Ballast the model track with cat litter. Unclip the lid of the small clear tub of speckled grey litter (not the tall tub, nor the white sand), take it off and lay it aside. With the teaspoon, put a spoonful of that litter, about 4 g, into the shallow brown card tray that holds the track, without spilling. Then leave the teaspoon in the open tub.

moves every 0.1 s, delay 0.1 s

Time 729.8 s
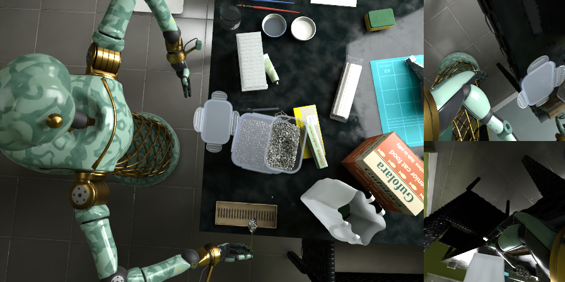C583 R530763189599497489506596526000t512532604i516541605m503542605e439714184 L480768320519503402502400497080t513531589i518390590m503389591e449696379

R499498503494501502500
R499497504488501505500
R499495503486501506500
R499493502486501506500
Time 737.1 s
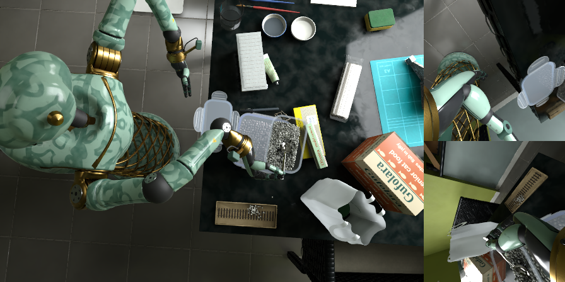C583 R546714251595491472491581442000t511532604i517542605m505542605e469687243 L480768321519503402502400497080t513531589i518390590m503389591e449696379

hold
hold
hold
hold
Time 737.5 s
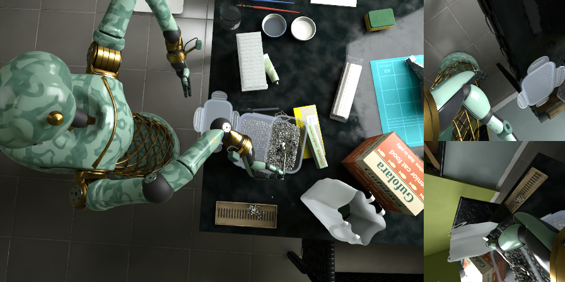C583 R546714251595491472491581442000t511532604i517542605m505542605e469687243 L480768321519503402502400497080t513531589i518390590m503389591e449696379

hold
Rt502519492
hold
hold
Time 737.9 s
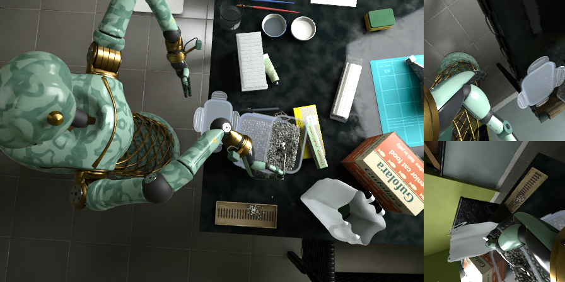C583 R546714251595491472491581442000t511532604i517542605m505542605e469687243 L480768321519503402502400497080t513531589i518390590m503389591e449696379

hold
hold
hold
hold
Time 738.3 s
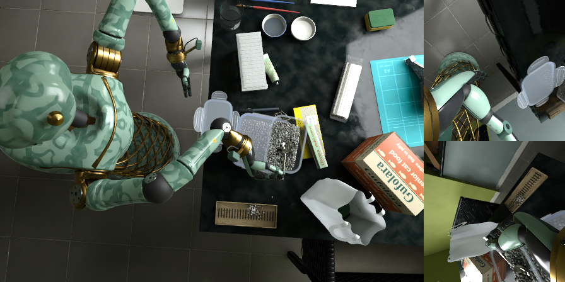C583 R546714251595491472491581442000t512532604i517542605m505542605e469687243 L480768321519503402502400497080t513531589i518390590m503389591e449696379

hold
hold
hold
Rm499490494
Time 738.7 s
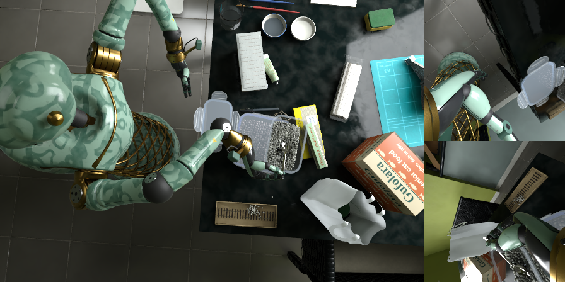C583 R546714251595491472491581442000t512532604i517542605m505542605e469687243 L480768321519503402502400497080t513531589i518390590m503389591e449696379

hold
hold
hold
hold
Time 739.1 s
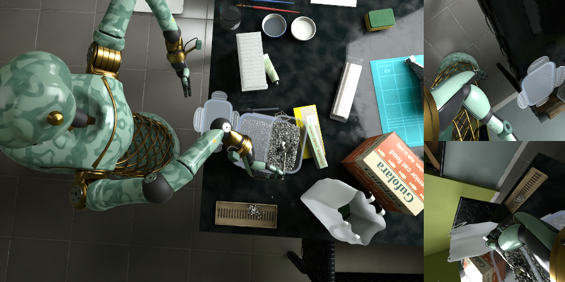C583 R546714251595491472491581442000t512532604i517542605m504542604e469687243 L480768321519503402502400497080t513531589i518390590m503389591e449696379

hold
hold
hold
hold
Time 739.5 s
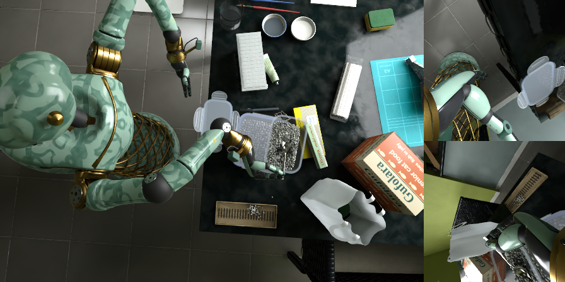C583 R546714251595491472491581442000t512532604i517542605m504542604e469687243 L480768321519503402502400497080t513531589i518390590m503389591e449696379

hold
hold
hold
hold
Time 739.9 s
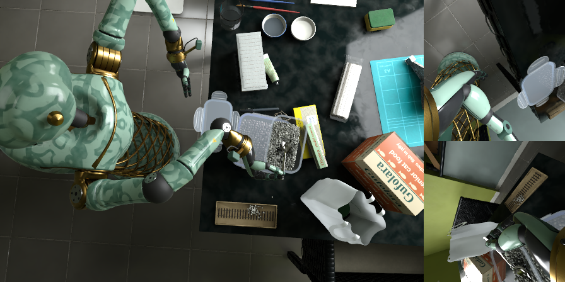C583 R546714251595491472491581442000t512532604i517542605m504542604e469687243 L480768321519503402502400497080t513531589i518390590m503389591e449696379

hold
hold
hold
hold
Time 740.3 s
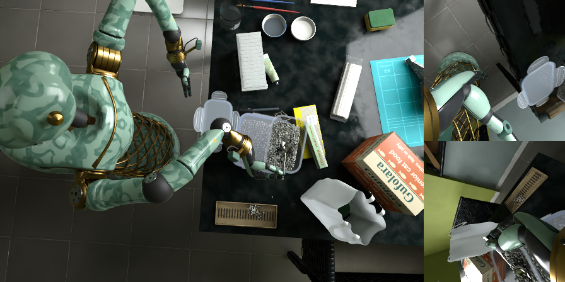C583 R546714251595491472491581442000t512532604i517542605m504542604e469687243 L480768321519503402502400497080t513531589i518390590m503389591e449696379

hold
hold
hold
hold
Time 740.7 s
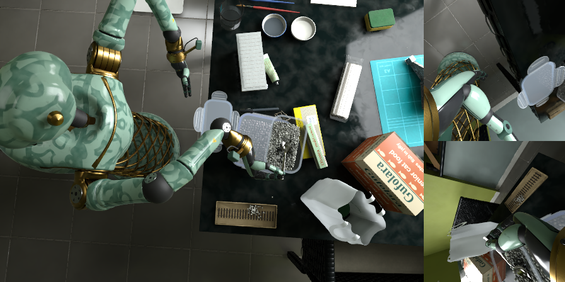C583 R546714251595491472491581442000t512532604i517542605m504542604e469687243 L480768321519503402502400497080t513531589i518390590m503389591e449696379

hold
hold
hold
hold
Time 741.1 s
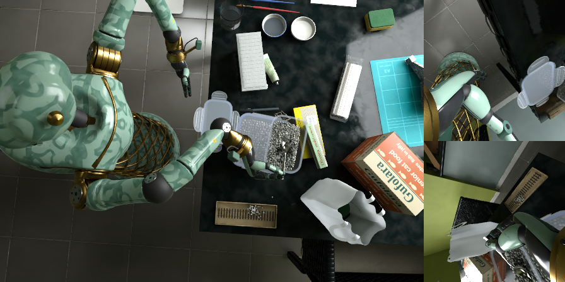C583 R546714251595491472491581442000t512532604i517542605m504542604e469687243 L480768321519503402502400497080t513531589i518390590m503389591e449696379

hold
hold
hold
hold
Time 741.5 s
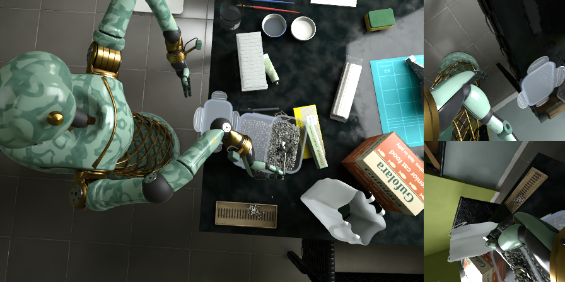C583 R546714251595491472491581442000t512532604i517542605m504542604e469687243 L480768321519503402502400497080t513531589i518390590m503389591e449696379

hold
hold
hold
hold
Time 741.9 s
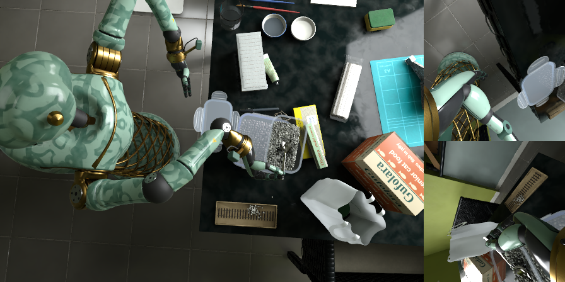C583 R546714251595491472491581442000t512532604i517542605m504542604e469687243 L480768321519503402502400497080t513531589i518390590m503389591e449696379

hold
hold
hold
hold
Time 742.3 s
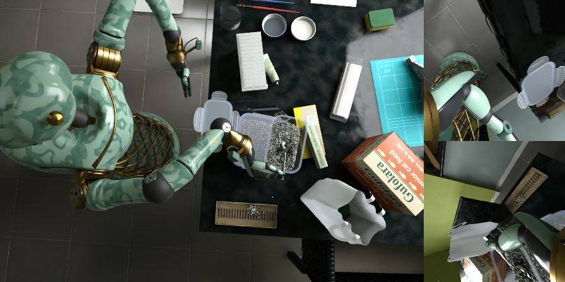C583 R546714251595491472491581442000t512532604i517542605m504542604e469687243 L480768321519503402502400497080t513531589i518390590m503389591e449696379

Rt501518493i500490496
hold
Rt501517493
Rt500509497i499496498m500495497
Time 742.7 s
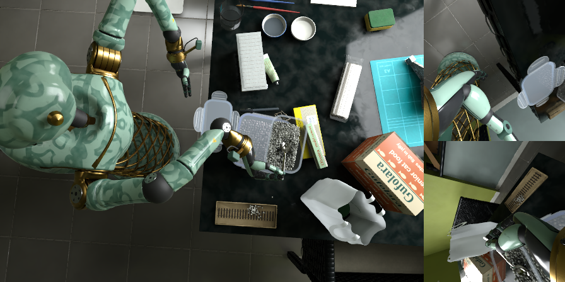C583 R546714251595491472491581442000t512532604i519541605m504542604e469687243 L480768321519503402502400497080t513531589i518390590m503389591e449696379

Rt500501500i499500500m500501500
Rt500499500i499502500m500502500
Rt500498500i500503500m500503500
Rt500497500i500506501m500503500
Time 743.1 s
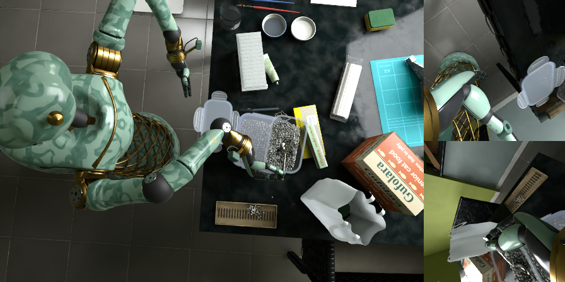C583 R546714251595491472491581442001t512530605i518543606m504544605e469687243 L480768321519503402502400497080t513531589i518390590m503389591e449696379

Rt500492499i499512499m500509500
Rt501488499i499515499m500513500
Rt501491500m500512501
Ri500506500
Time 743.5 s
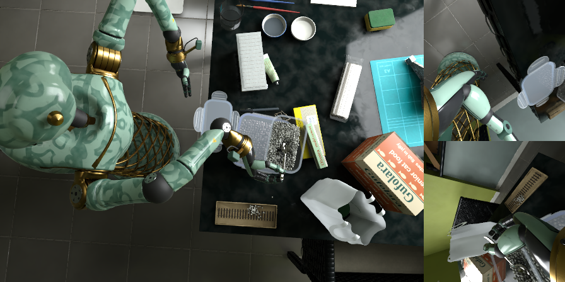C583 R546714251595491472491581442021t512522604i517556605m504555605e469687243 L480768321519503402502400497080t513531589i518390590m503389591e449696379

hold
hold
hold
R493500500e501502498
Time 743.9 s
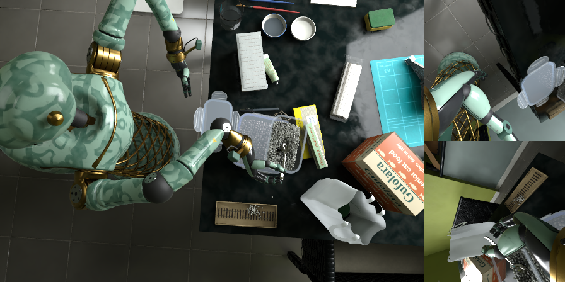C583 R546714251595491472491581442028t512518605i517560605m504559606e469687243 L480768321519503402502400497080t513531589i518390590m503389591e449696379

R484500501e499497495
R478498497500499500500e495490490
R476494490500498500500e491486484
R474490481500497500500e486483475
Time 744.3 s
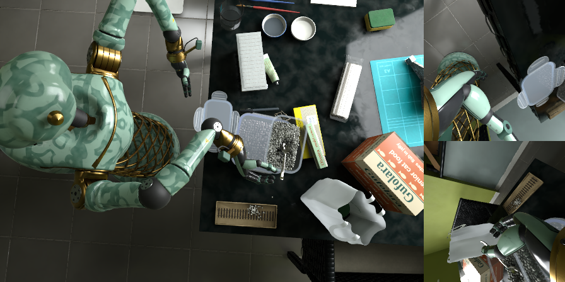C583 R539714251596491473492581442028t512518605i517560605m504559606e468684240 L480768321519503402502400497080t513531589i518390590m503389591e449696379

R471487474500495500500e481482466
R470486470500495500500e477483462
R469485469500495500500e474486462
R473487473500496500500e475491466
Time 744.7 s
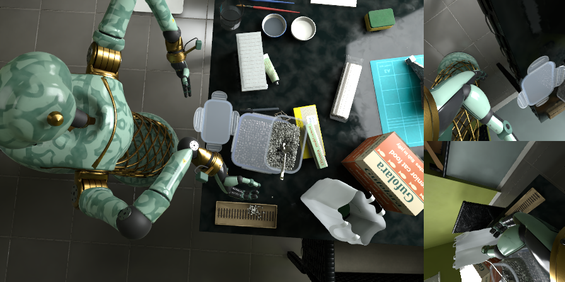C583 R527708240598490481496581441028t512518605i517560605m504559606e459676225 L480768320519503402502400497080t513531589i518390590m503389591e449696379

R479490478500497500500
R487494486500498501500
hold
hold
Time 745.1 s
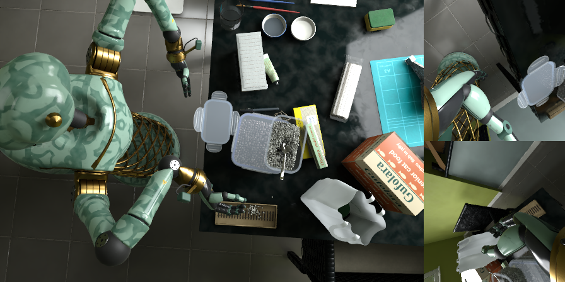C583 R519704233599491486499581441028t512518605i517560605m504559606e450673213 L480768320519503402502400497080t513531589i518390590m503389591e449696379

R499500499
hold
hold
hold
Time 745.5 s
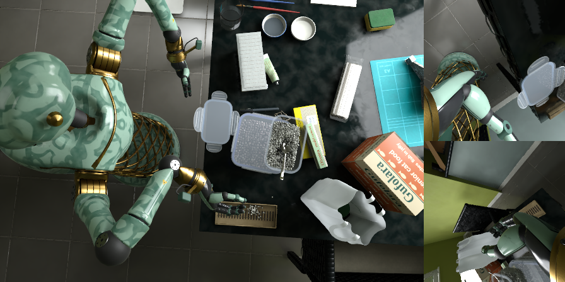C583 R519704233599491485499581441028t512518605i517560605m504559606e449673213 L480768321519503402502400497080t513531589i518390590m503389591e449696379

hold
hold
hold
hold
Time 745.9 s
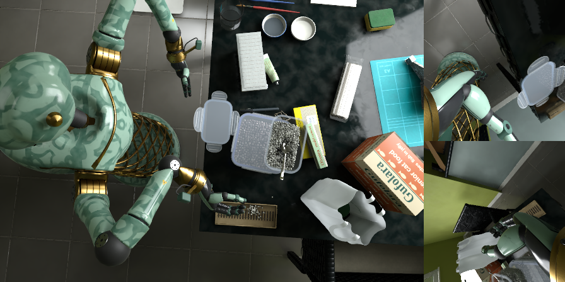C583 R519704233599491485499581441028t512518605i517560605m504559606e449673213 L480768321519503402502400497080t513531589i518390590m503389591e449696379

hold
hold
hold
hold
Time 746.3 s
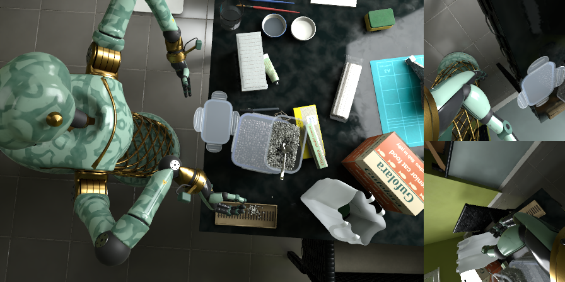C583 R519704233599491485499581441028t512518605i517560605m504559606e449673213 L480768321519503402502400497080t513531589i518390590m503389591e449696379

done
